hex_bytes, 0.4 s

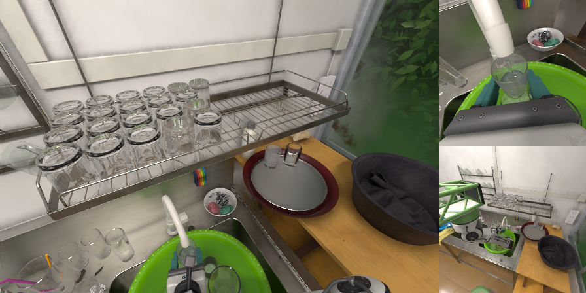R -100 627 254, -16 49 86, 98 0 19, 60. Base. Head -15 38. Camera 1015, 0 62 79, 100 0 0

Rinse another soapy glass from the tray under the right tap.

80080080080080080077C800800800800800
